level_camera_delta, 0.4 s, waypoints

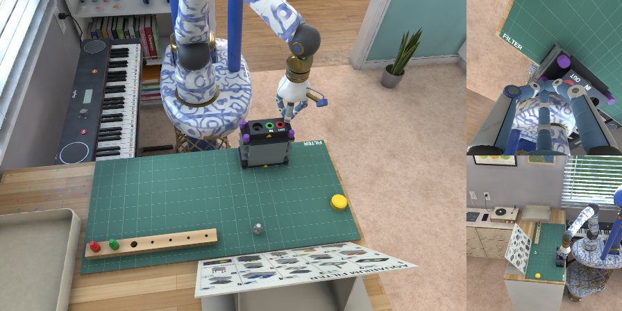R 176 702 663, 1 100 0, -96 0 -26, 0, tips 0 -7 146, 7 4 145, -7 4 145. Base. Camera 873, 2 81 59, 100 -2 0

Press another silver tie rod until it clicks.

R500497498500500500500t500508495i486491493m515492493 B500500500
